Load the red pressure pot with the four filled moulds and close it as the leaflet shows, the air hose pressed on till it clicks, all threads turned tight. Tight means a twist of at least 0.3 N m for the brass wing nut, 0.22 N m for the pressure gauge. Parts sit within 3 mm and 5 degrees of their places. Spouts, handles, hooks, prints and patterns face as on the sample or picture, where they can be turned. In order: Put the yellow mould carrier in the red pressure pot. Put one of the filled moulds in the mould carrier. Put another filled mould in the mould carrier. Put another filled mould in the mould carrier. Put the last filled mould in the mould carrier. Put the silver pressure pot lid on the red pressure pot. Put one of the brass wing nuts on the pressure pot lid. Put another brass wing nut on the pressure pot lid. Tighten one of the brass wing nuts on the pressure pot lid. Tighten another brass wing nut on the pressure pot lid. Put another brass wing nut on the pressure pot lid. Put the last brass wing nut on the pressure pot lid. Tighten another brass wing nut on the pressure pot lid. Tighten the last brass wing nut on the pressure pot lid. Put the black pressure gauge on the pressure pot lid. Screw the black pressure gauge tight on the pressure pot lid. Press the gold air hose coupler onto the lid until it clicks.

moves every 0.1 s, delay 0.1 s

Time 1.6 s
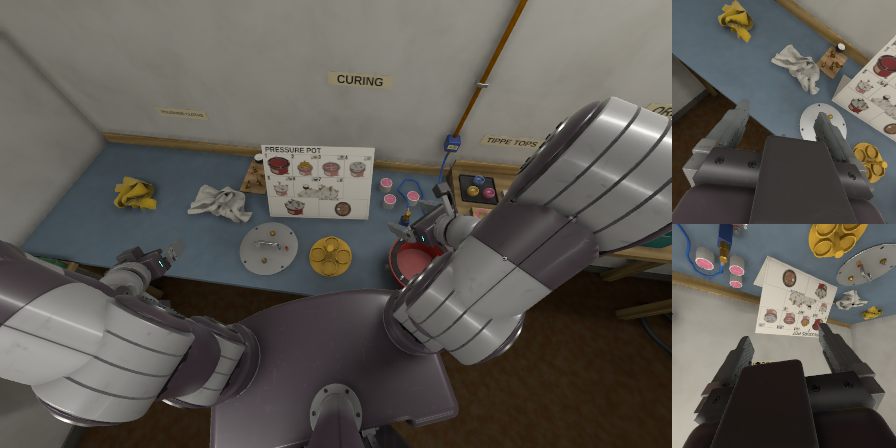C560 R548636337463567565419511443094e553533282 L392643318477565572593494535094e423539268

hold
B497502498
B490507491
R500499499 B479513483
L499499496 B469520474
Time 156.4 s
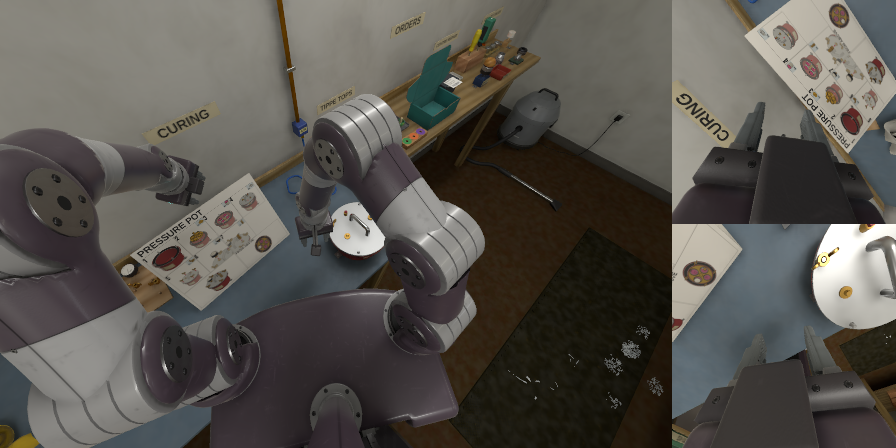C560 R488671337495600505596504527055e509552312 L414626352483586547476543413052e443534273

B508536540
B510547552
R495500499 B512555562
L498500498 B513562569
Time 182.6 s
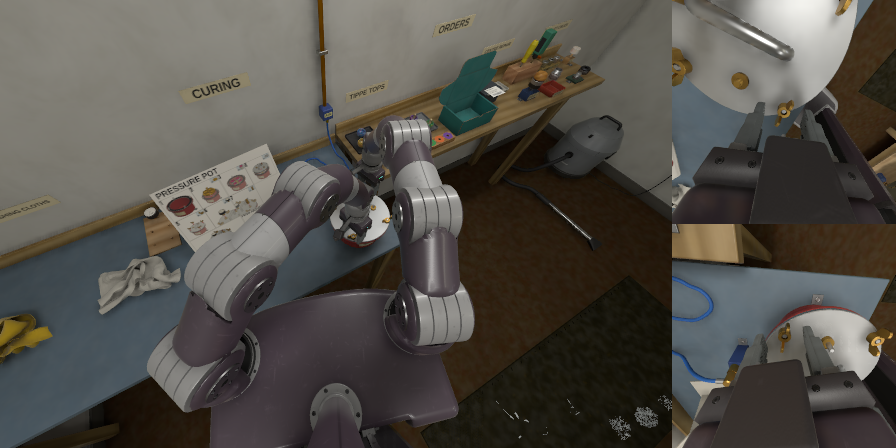C560 R534688398500600500575500434052e537585346 L518689350500600500575500434052e491579312

R499499498500442500500 L499499499500442499500
R500499499500442500500 L499499498500442500500
R500499499500443500500 L499499498500442500500
R500499499500443500500 L499500499500442499500
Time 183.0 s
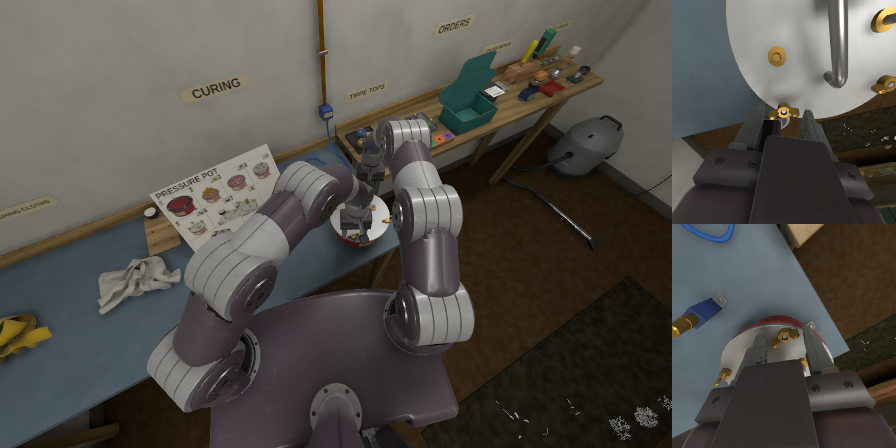C560 R534688398500600500599500511052e537585346 L518689349499600500599501511052e491579312

R499499498500442499500 L499500499501442499500
R499499498500442499500 L499499499500442500500
R499499498500442500500 L500498499500442500500
R500499499500442500500 L500499499500443499500
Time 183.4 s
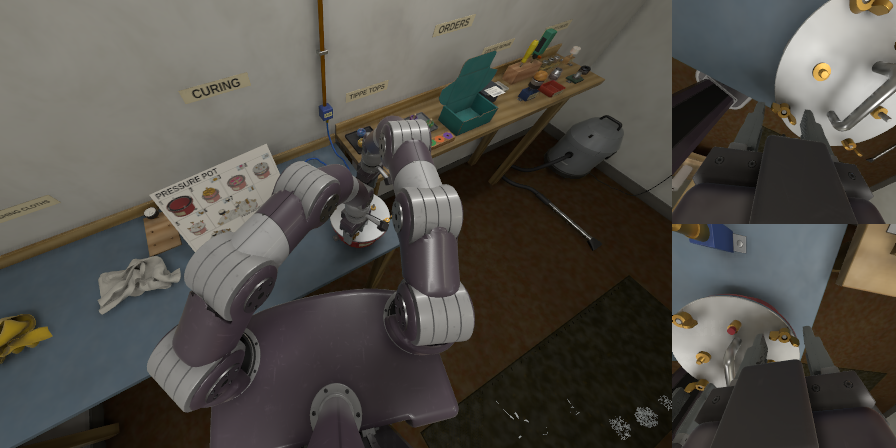C560 R534688398500600500558500581052e537585346 L518689350500600500558500581052e491579312

R499499499500442499500 L499499498500443499500
R499499499500445499500 L499499499500445500500
R499498499500459500500 L499499499500459500500
R500498499500476500500 L499499499501475500500
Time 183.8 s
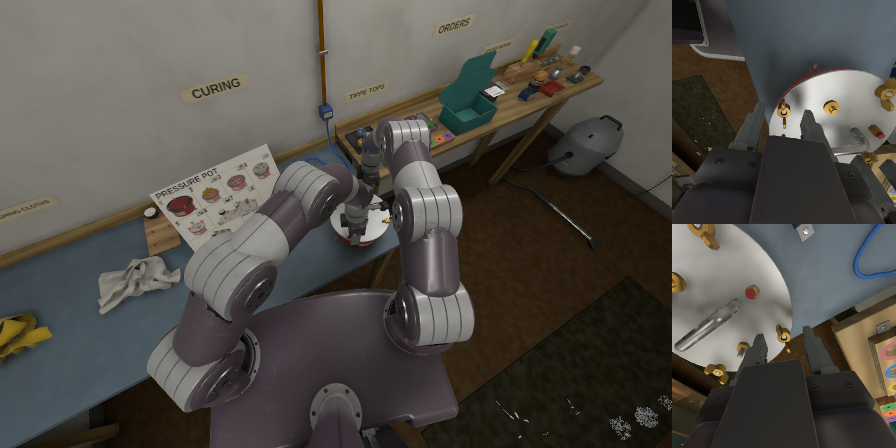C560 R534689398500600500483500598052e537585346 L518689350500600500483500599052e491579312

R500499499500489500500 L499499499501489500500
R499499498 L500499499500497500500
hold
R499498499500500500460 L499499499500500500460
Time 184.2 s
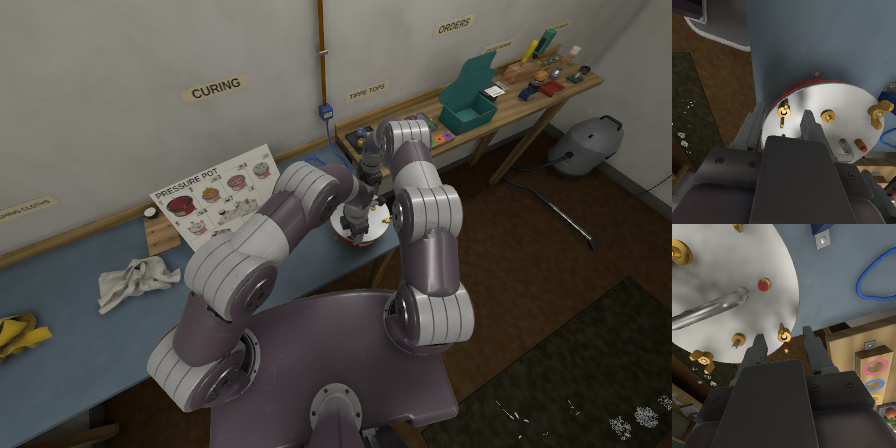C560 R534688398500600500468500595052e537585346 L518689350500600500468500595052e491579312

R499499499500500500460 L499499498500500500460
R499499499500500500462 L499499498500500500462
hold
hold
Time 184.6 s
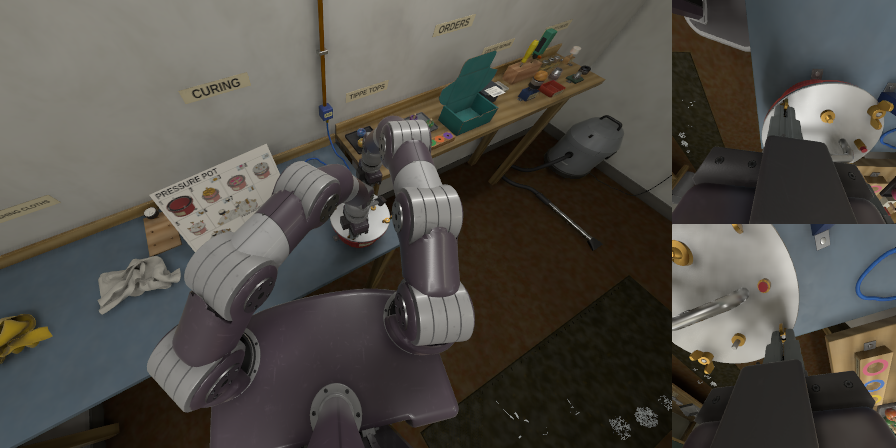C560 R534688398500600499468501595003e537585346 L518689350500600500468500595003e491579312

hold
R500499499501504500500 L499499498500504500500
R500499499501522500500 L499500498500522500500
R500499499501541500500 L499500498500541500500
R499499499500552500500 L499500498500552500500
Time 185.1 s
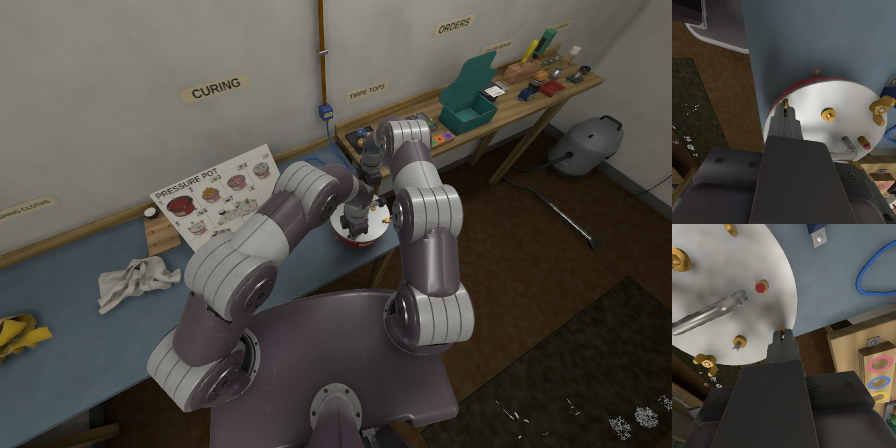C560 R534688398500600500480500598003e537585346 L518689350500600500480500598003e491579312

R499499499500554500500 L499500498500554500500
R499499499501554500500 L499500498500554500500
R499499499500554500500 L499500498500553500500
R499499499500554500500 L499500498500554500500
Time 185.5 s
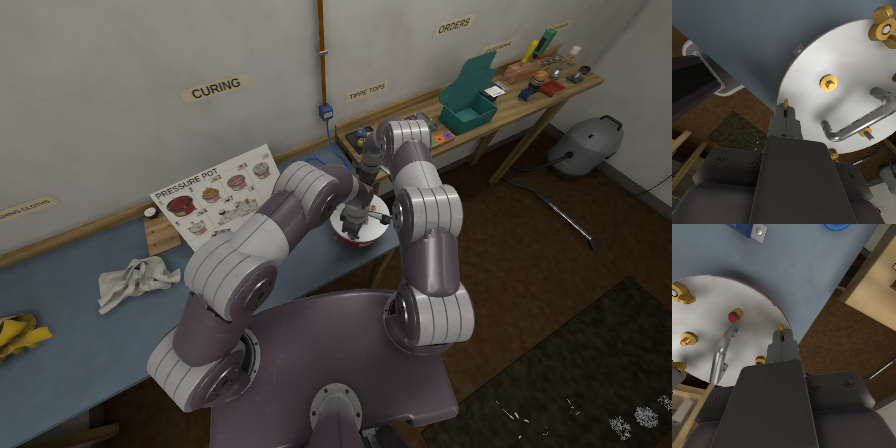C560 R534689398500600500553500585003e537585346 L518689350500600500553500585003e491579312

R499499499501554500500 L499500498500554501500
R499499499500553500500 L499500498500554501500
R499499499500553500500 L499500498501554500500
R499499499501554500500 L499500498501554500500
